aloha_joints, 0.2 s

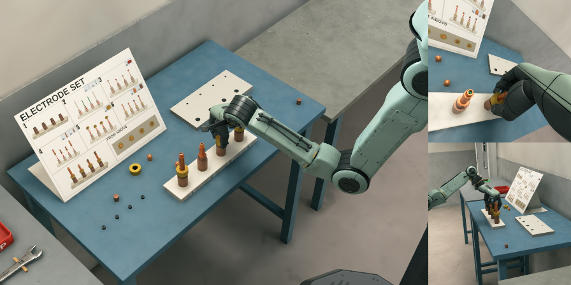R joints -18 9 107 -29 -92 47, 593 76 89, 0 0 -100, 81 -59 0, 25, tips 18 30 148, 32 73 149, 8 76 150, -14 52 68. Torso joints 734. Base. Camera -164 1037 1402, 43 -52 -74, -77 -63 0
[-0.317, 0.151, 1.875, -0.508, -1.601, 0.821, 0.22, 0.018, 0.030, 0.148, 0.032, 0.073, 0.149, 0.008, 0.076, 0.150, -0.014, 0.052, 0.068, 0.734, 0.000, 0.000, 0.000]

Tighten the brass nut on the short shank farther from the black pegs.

[-0.356, 0.203, 1.807, -0.602, -1.712, 1.014, 0.09, 0.030, 0.061, 0.138, 0.028, 0.059, 0.144, 0.007, 0.059, 0.142, -0.014, 0.052, 0.067, 0.734, 0.000, 0.000, 0.000]
